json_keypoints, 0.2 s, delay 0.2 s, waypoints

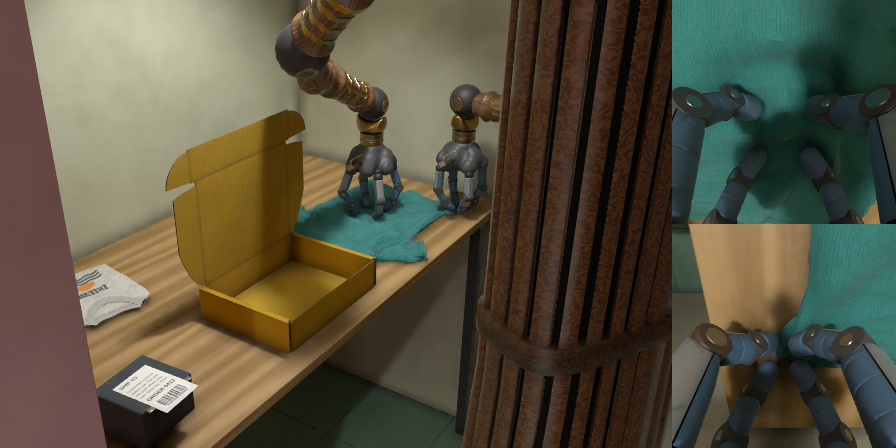R 573 -242 19, 0 0 -100, 96 -29 0, 23, tips 0 -22 178, 20 -1 178, 0 21 179, -21 0 179. L 669 -30 19, 0 0 -100, 22 98 0, 59, tips 0 39 178, 39 -2 178, 1 -40 178, -39 -1 178. Base. Camera -875 864 829, 80 -41 -43, -46 -89 -1
{"right": {"points": [572.5, -242.2, 139.0, 552.3, -235.7, 19.0, 593.4, -248.2, 19.1], "thumb": [0.0, -21.7, 178.5], "index": [19.5, -0.7, 178.0], "middle": [0.3, 20.9, 178.9], "ring": [-21.1, -0.2, 178.6]}, "left": {"points": [668.5, -30.0, 138.9, 677.3, 8.4, 18.8, 659.9, -69.0, 19.0], "thumb": [0.0, 39.3, 177.8], "index": [39.4, -1.6, 177.9], "middle": [0.6, -39.6, 178.1], "ring": [-39.0, -1.3, 177.9]}, "base": [0.0, 0.0, 0.000]}

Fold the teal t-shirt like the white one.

{"right": {"points": [572.8, -243.0, 147.7, 540.5, -233.3, 27.8, 604.2, -252.8, 27.6], "thumb": [0.0, -33.0, 178.6], "index": [35.1, -0.9, 177.6], "middle": [0.4, 33.3, 178.7], "ring": [-32.9, -0.2, 178.6]}, "left": {"points": [665.2, -25.0, 166.9, 668.3, -12.8, 46.9, 662.8, -37.2, 46.9], "thumb": [0.0, 26.0, 172.9], "index": [19.7, 0.0, 169.6], "middle": [0.1, -19.3, 169.6], "ring": [-19.2, 0.0, 169.6]}, "base": [0.0, -0.1, 0.000]}
